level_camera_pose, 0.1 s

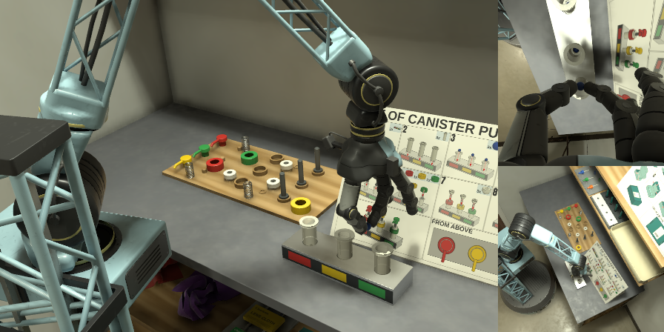R 162 647 941, -1 100 -1, 78 1 62, 9, tips 0 -18 175, 30 94 176, 0 15 177, -30 95 177. Camera 1637, -5 48 88, 100 10 0
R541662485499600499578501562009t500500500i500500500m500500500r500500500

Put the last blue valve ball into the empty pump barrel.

R545664480500600499569501572000t500506498i500501500m500490496
